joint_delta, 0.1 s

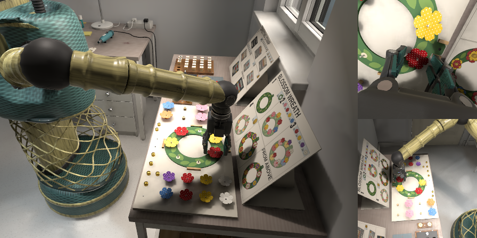R joints 119 36 45 87 -62 -68 -61, 846 -265 50, -1 0 -100, 99 12 -1, 61. Torso joints 444. Camera 856 -939 694, -17 77 -61, 98 22 0

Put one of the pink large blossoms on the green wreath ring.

R513490507511507491518500
